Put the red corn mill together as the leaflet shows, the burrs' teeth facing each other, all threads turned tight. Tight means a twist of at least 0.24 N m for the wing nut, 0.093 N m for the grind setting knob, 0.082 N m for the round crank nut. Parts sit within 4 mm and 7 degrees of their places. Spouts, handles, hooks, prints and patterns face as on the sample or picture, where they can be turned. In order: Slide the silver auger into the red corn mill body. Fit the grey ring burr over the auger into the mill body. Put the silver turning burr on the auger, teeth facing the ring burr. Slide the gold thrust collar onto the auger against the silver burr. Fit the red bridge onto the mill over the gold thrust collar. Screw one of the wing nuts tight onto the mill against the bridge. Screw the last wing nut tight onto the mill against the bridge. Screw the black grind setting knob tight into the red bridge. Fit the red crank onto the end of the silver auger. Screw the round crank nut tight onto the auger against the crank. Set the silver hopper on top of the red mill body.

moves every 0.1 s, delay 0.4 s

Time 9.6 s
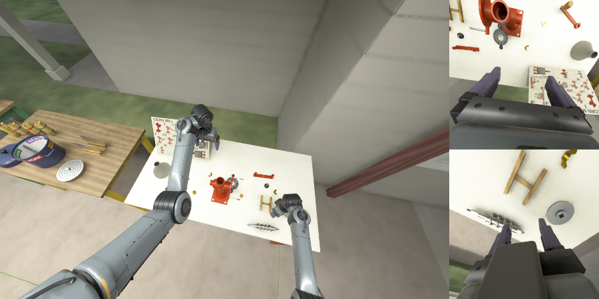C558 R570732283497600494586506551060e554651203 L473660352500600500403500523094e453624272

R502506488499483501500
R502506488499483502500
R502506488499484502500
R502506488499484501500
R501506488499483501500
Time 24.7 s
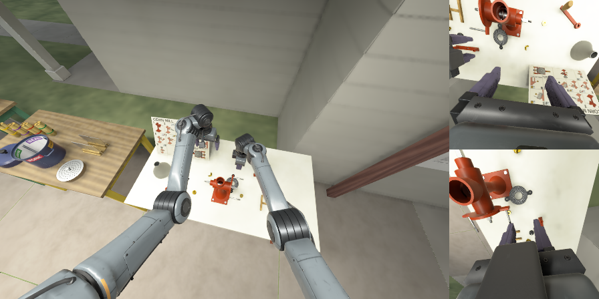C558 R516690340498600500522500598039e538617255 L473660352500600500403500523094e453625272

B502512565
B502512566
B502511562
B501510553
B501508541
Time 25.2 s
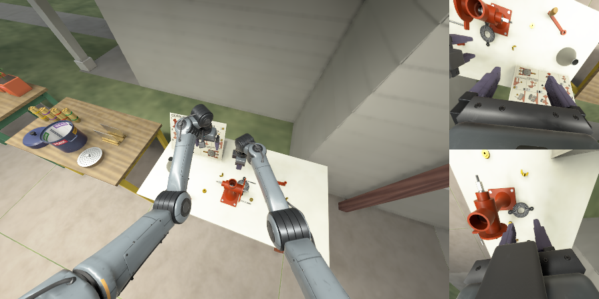C558 R515691343498600500520500598039e539618259 L472662355500600500402500520094e454626274

B501504525
B500501511
B501502512
B503505526
B505507543
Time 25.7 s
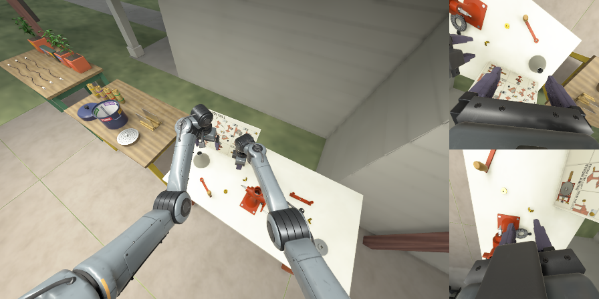C558 R521690343498600500522500598039e543616258 L478660355500600500402500522094e459624275

B506509556
B506511564
B506512566
B506511563
B505509554
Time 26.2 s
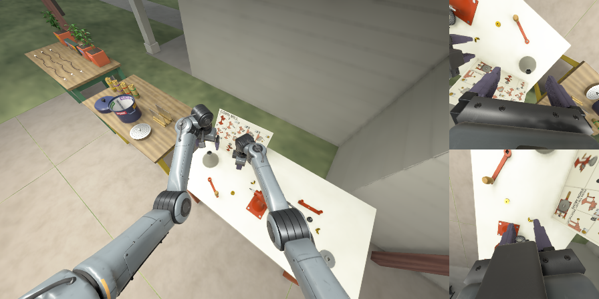C558 R517690343498600500519500598039e541617258 L473661354500600500402500520094e456625273

B504507541
B502504525
hold
hold
hold
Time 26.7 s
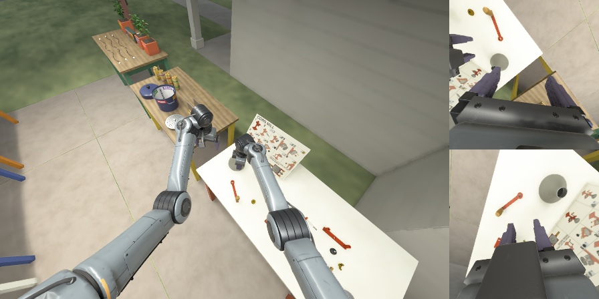C558 R519687346498600500519500598039e544614262 L476658358500600500402500520094e459622276

hold
hold
hold
R500501500 L500501500
R500507500e500507500 L500507500e500507500
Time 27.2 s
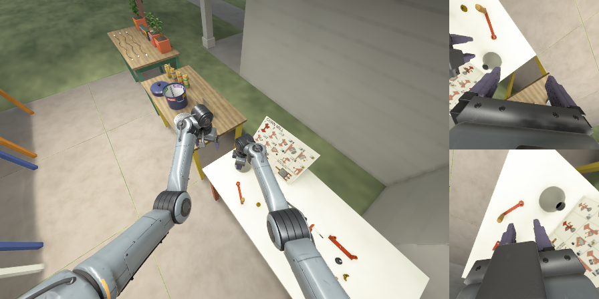C558 R522695341498600500521500598039e545622256 L479665353500600500402500522094e460630273

R500515500e500516500 L500515500e500516500
R500521499e500521500 L500521499e500521500
R500521500e500521500 L500521500e500521500
R500518501e500520500 L500518500e501519500
R500510500e500513500 L500510500e501512500
hold
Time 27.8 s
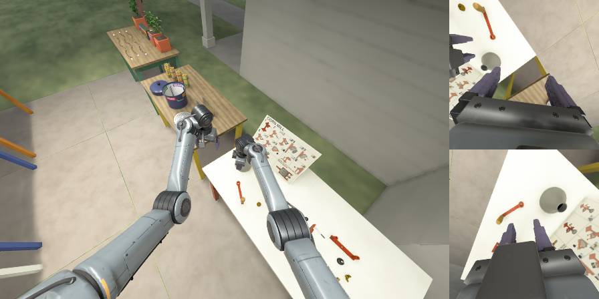C558 R525693342498600500522500598039e548618257 L482663354500600500403500522094e463626274

hold
hold
R500501500
R500500500500500500540 L500501500
R503501499500500500540
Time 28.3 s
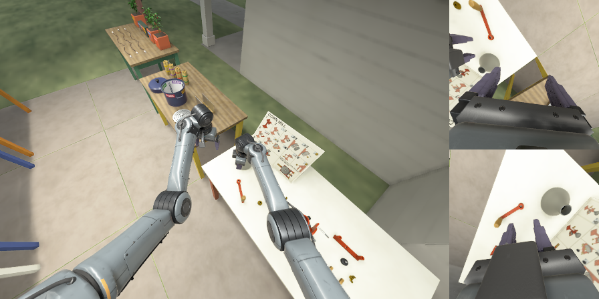C558 R520692344498600500522500597039e542620259 L477662357500600500403500523094e457627276

R509503498500499500540
R519506496500498501540
R528508494501498502540
R537511491501497502533
R544514488501496502500
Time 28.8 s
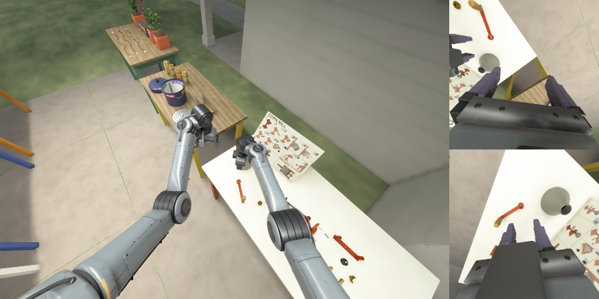C558 R521693344498600500522500598040e542620259 L477663357500600500403500523094e457627276

R548514486501495503500
R548515485500495503500
R546515484500495503500
R546515483501495503500
R546516481501495502500
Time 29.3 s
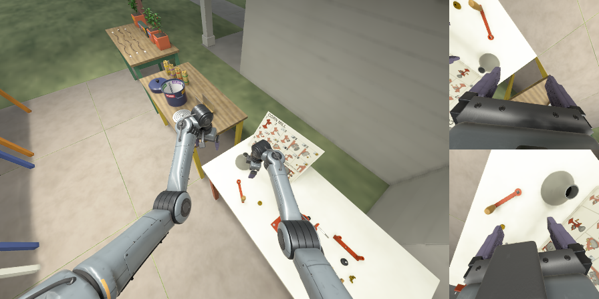C558 R540698339495600502516499599094e551628253 L477663357500600500403500523094e457627276

R545516480501495502500
R544516479501495503500
R543516477501495503500
R542517474501495503500e519506484
R541517472501495503500e519505484
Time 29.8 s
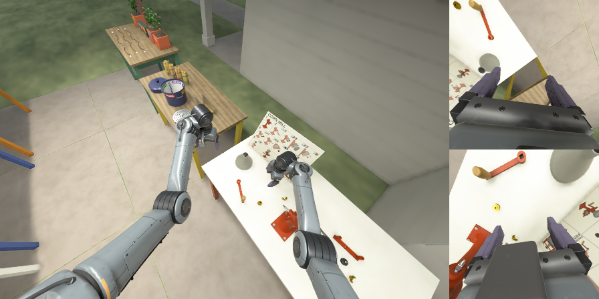C558 R565707329489599502506499600094e563634245 L477663357500600500403500523094e457627276

R540517471501495503500e521503485
R539517470501494503500
R537518468501494503500
R535518466501495503500
R533517465501495503500
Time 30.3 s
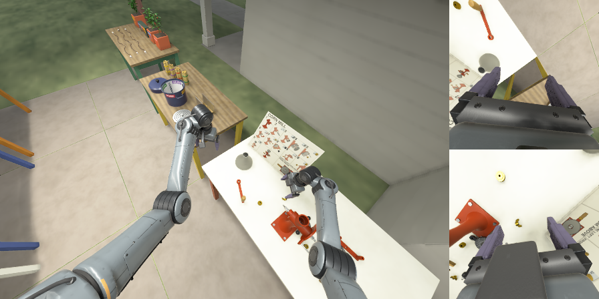C558 R589716315483599503497497600094e575637237 L477663357500600500403500523094e457627276

R531517463501494503500
R528517462501494503500
R526517460501495503500
R523516462501495502500
R520515466501495502500
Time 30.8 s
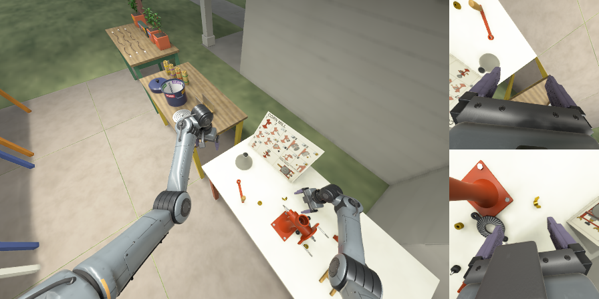C558 R608725297477597503486494599094e587637228 L477663357500600500403500523094e457627276

R514511475501497502500
R509507483500498501500
R504503491
R502501497
hold
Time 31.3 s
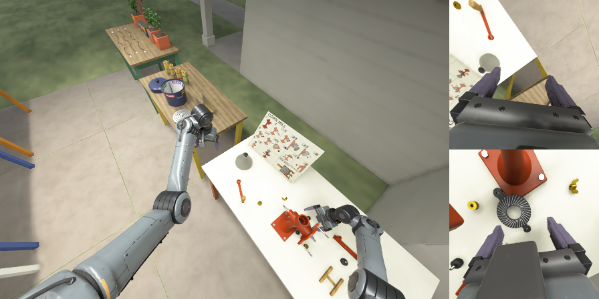C558 R621734276472596502477491597094e596636220 L477663357500600500403500523094e457627276

hold
hold
R498502500
R496505499
R492508498e493507496
R490510497
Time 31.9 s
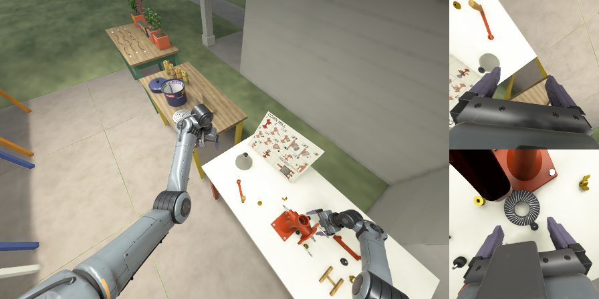C558 R622735273471596502476491597094e598635218 L477663357500600500403500523094e457627276

R487513496
R487514498
R488514498
R491512498
R494509499
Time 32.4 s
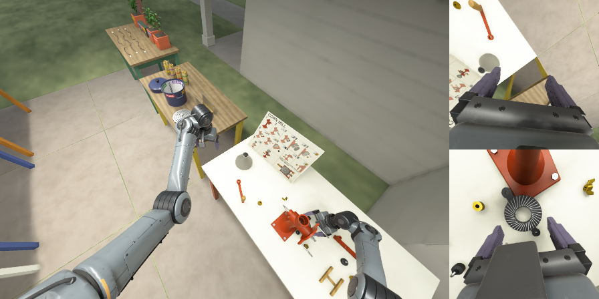C558 R619739272471596501476491597094e596637217 L477663357500600500403500523094e457627276

R496506500
R498504500
R499503500
hold
hold
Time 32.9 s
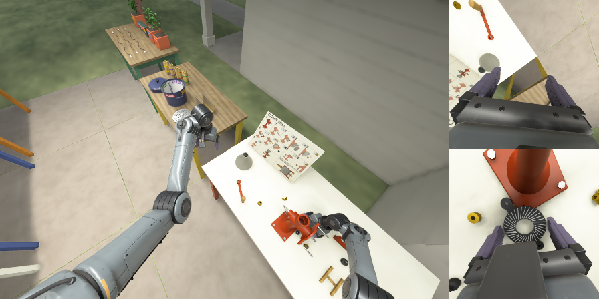C558 R614745271471596501476491597094e593639216 L477663357500600500403500523094e457627276

R500500500500500500460
R500500500500500500460
R500500500500500500460
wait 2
R500500500500500500460
R500500500500500500490
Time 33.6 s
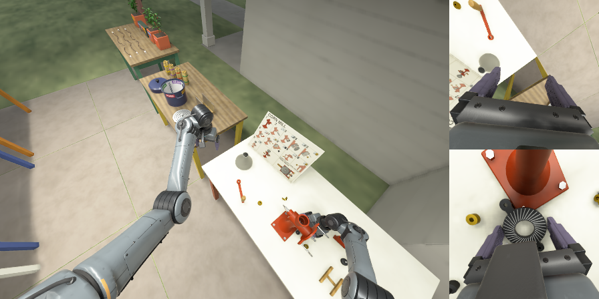C558 R613746271471596501476492597094e593639217 L477663357500600500403500523094e457627276

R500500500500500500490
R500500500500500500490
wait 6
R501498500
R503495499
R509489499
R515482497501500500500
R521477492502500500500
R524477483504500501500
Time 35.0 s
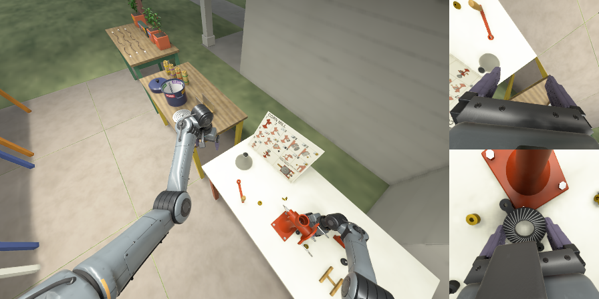C558 R613746271471596501476492597083e593639217 L477663357500600500403500523094e457627276

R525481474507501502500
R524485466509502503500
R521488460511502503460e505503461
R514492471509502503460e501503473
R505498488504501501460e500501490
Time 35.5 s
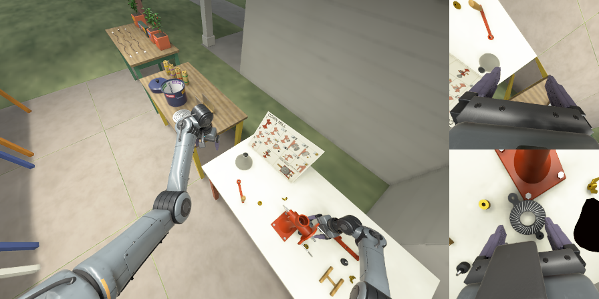C558 R622737267472596505476488596084e597639210 L477663357500600500403500523094e457627276

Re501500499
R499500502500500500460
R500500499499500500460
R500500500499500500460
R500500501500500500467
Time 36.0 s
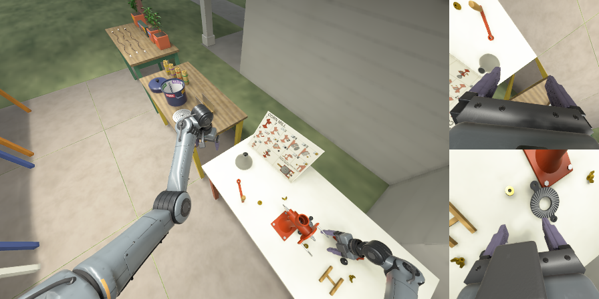C558 R631731252468593520480473594072e599640195 L477663356500600500403500523094e457627276

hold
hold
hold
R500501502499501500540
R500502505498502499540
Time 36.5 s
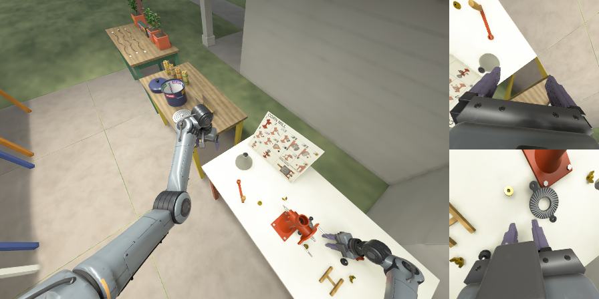C558 R631731253468593519479474594026e599640196 L477663357500600500403500523094e457627276

R499502510497504499540
R499504514495505498540
R500505517493507498540
R499506520492508497540
R499506521492509497540
